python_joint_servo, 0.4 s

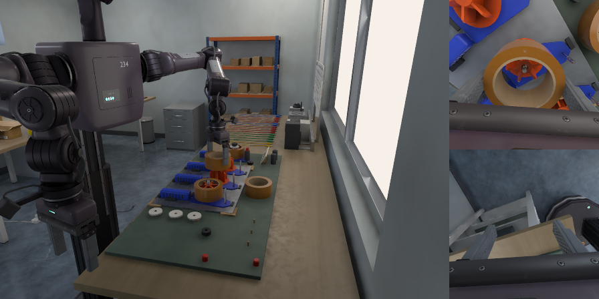R joints 115 73 -124 99 -79 5 24, 440 -423 179, 0 0 -100, -100 0 0, 84. L joints 107 70 -125 128 -71 -7 26, 345 280 128, 0 0 -100, 88 -47 0, 105. Torso joints 802. Base. Camera 920 -697 551, -46 83 -32, 88 48 -1
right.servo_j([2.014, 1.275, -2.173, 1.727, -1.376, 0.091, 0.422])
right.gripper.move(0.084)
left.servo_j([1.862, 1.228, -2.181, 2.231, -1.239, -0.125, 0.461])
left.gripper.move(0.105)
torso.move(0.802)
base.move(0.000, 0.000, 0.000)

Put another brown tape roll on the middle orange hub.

left.servo_j([1.799, 1.196, -2.198, 2.193, -1.182, -0.169, 0.445])
left.gripper.move(0.092)
